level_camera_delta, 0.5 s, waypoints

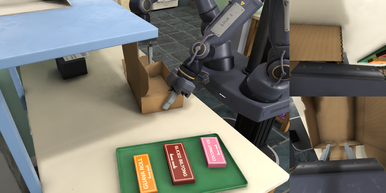R -7 461 905, 5 98 -20, -96 -1 -27, 41. L 67 515 679, -53 83 -19, 26 -6 -96, 11. Base. Camera 542, -1 58 82, 100 1 0

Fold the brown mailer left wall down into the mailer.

R500506500501500499501 L498509496498499501517 B500500500
